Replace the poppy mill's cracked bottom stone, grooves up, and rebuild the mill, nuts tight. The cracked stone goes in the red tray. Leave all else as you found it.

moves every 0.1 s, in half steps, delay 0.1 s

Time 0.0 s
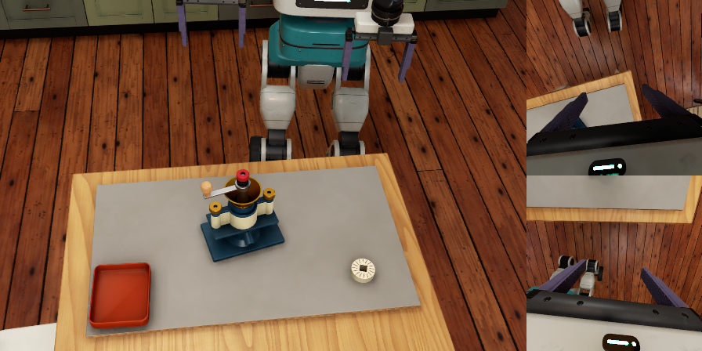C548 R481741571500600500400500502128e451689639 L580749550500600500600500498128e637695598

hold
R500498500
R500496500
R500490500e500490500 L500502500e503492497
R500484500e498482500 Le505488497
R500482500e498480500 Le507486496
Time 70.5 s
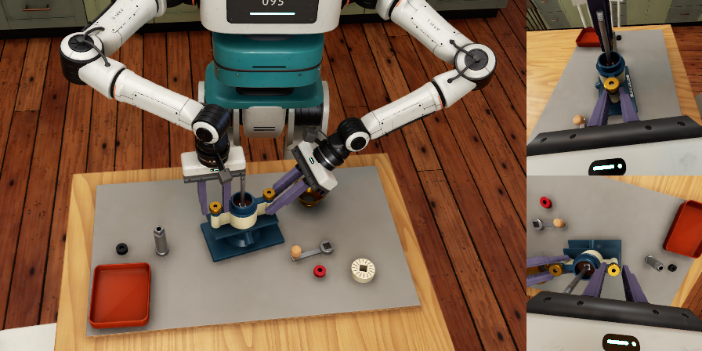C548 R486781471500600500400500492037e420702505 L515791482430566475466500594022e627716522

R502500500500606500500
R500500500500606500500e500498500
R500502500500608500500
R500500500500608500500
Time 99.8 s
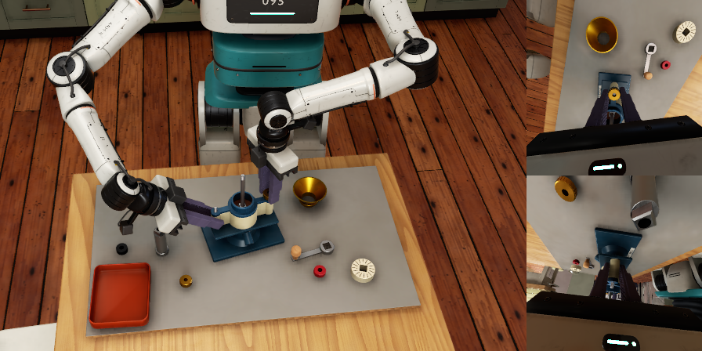C548 R487791472571566525467500594022e406725519 L516781482499600500563500422026e588698501

L500500500500392500500
R500498500500500500500 L500500500500392500500
L500500500500392500500
L500500500500392500500
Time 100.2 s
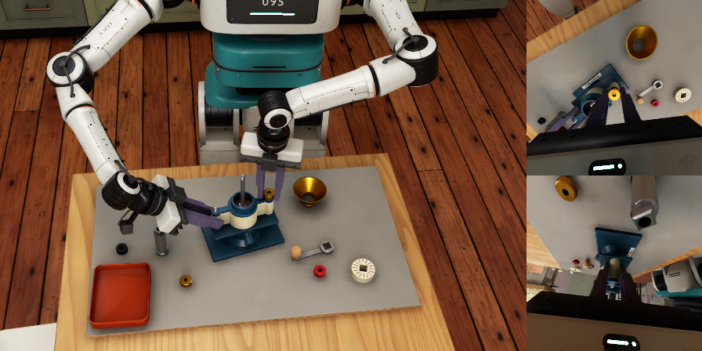C548 R488791472571566525467500594022e406725519 L516781482500600500600500494026e587696501

L500500500500392500500
L500500500500392500500
L500500500500392500500
L500500500500392500500
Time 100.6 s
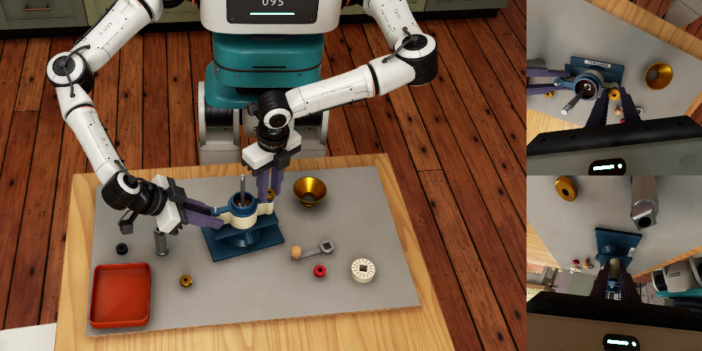C548 R487791472571566525467500594022e406725519 L516781482500600500572500569026e587695501

L500500500500392500500e498490500
L500500500500392502500
L500500500500392502500
L500500500500392502500
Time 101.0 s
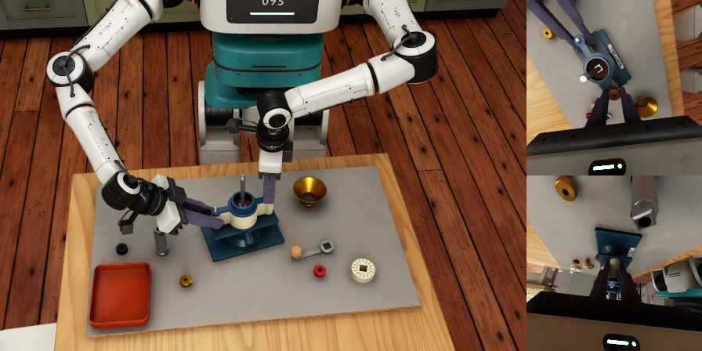C548 R487791472571566525467500594022e406725519 L516781482500600500508500600026e586694501

L500500500500392502500
L500500500500392502500
L500500500500392502500e498490500
L500500500500392502500
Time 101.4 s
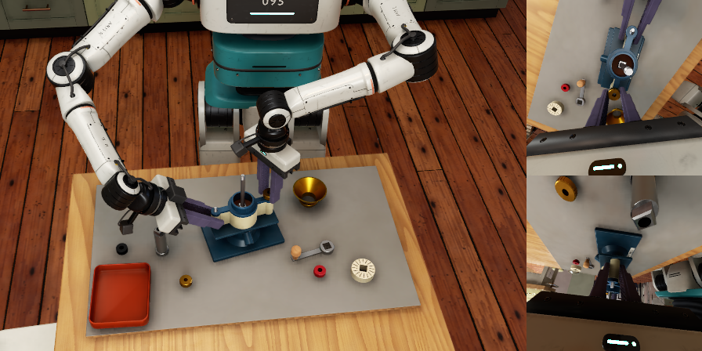C548 R487791472571566525467500594022e406725519 L516781482500600500425500566026e586693501

L500500500500392502500
L500500500500392502500
L500500500500392500500
L500500500498392500500
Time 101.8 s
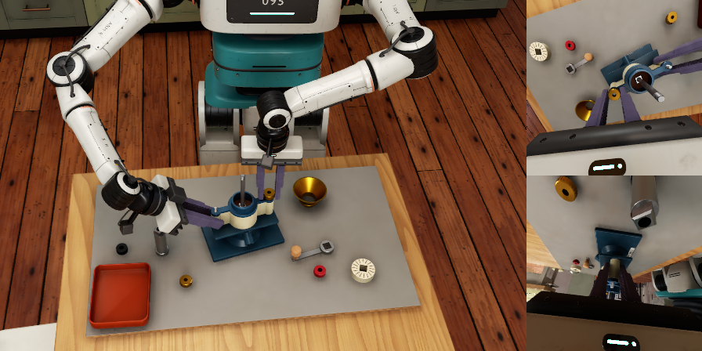C548 R487791472571566525467500594022e406725519 L516781482500600500400500499026e585691502

L500500500498392500500e499484502
L500500500498394500500
L500500500498394500500
L500500500498392500500
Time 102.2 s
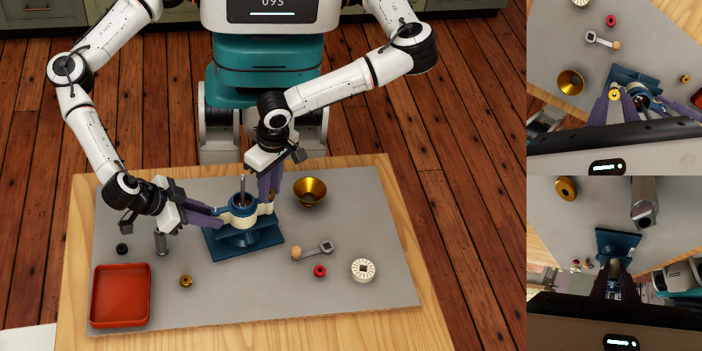C548 R487791472571566525467500594022e406725519 L516781482500600500433500426026e585689502

L500500500498398500500
L500500500498438500500
L500500500498480500500
hold
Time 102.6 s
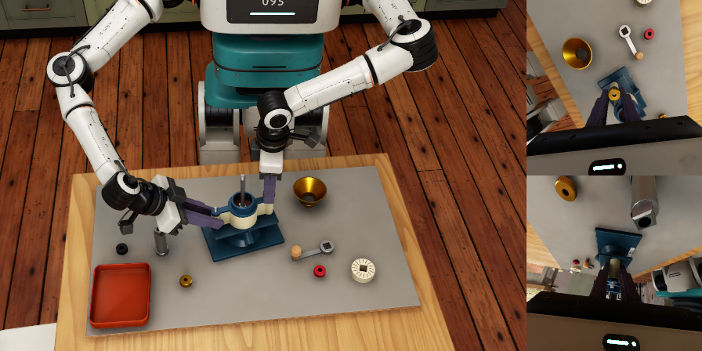C548 R488791472571566525467500594022e406725519 L516781482500600500495500400026e584687502

hold
L500500500500498500510
L500500500500504500500
L500500500498542500500
L500500500498584500500
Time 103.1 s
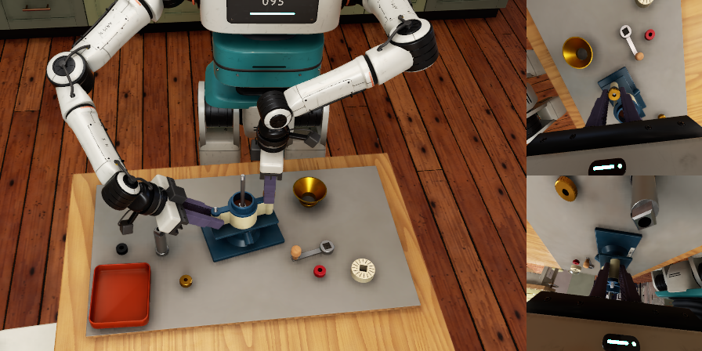C548 R488791472571566525467500594022e406725519 L516781482500600500495500400026e584687502

L500500500500604500500
L502500500500608500500
L502500500500608500500e502504500
L500500500500606500500
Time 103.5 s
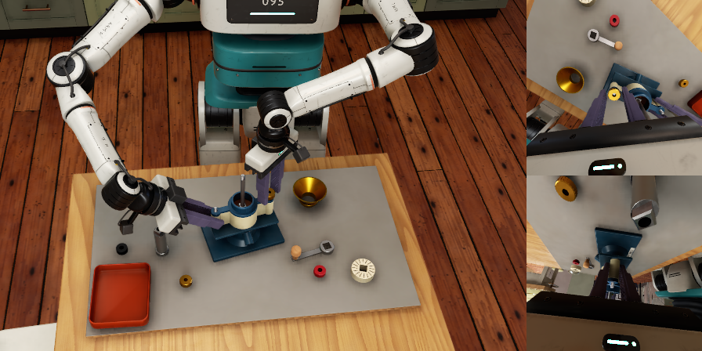C548 R488791472571566525467500594022e406725519 L516781482500600500430500429036e585690502

L498498500498606500500
L500500500498608500500
L502500500500608500500
L500500500500606500500
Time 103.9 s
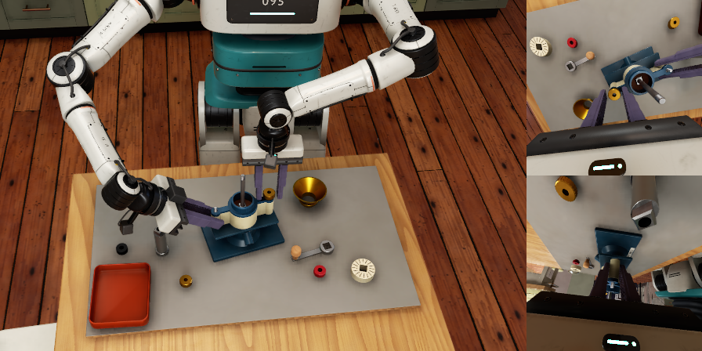C548 R488791472571566525467500594022e406725519 L516781482500600499400500503036e586691502

L498500500500606500500
L500500500500608500500
L500500500500608500500e500500500
L500500502500606500500
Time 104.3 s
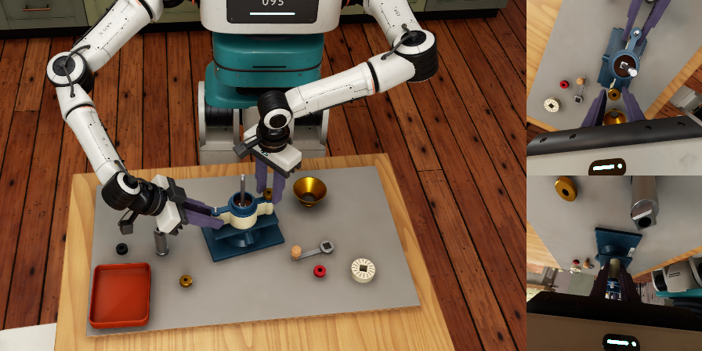C548 R488791472571566525467500594022e406725519 L516781482500600500434500576036e586693501

L500498500500606500500
L500500500500608500500
L500500500500608500500
L500500500500606500500
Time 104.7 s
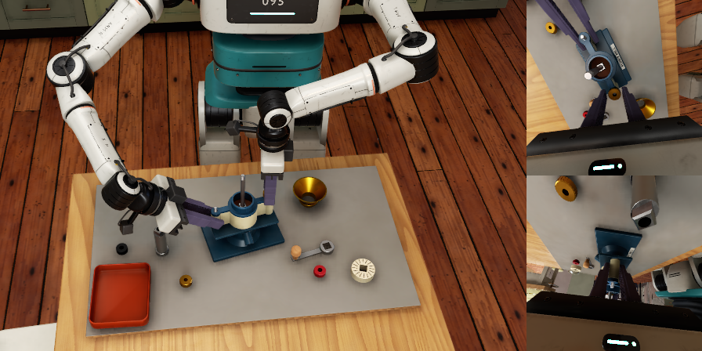C548 R488791472571566525467500594022e406725519 L516781482500600500511500599036e587694501

L500500500500606500500
L500500500500606500500
L500500500500608500500e500500500
L500500502500608500500
